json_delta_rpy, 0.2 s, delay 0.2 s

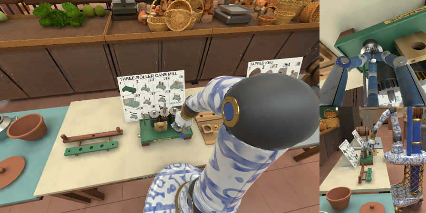R 409 1 119, 27 7 -96, 67 71 24, 9, tips 0 -12 146, 12 6 147, -10 6 146. Base. Head -5 48. Camera 18 144 721, 67 -6 -74, -9 -100 0

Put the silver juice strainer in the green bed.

{"arm": {"position": {"x": 1.6, "y": 0.5, "z": -6.1}, "rotation": {"roll": 0.7, "pitch": 1.9, "yaw": 0.0}, "grip": 0.00}}
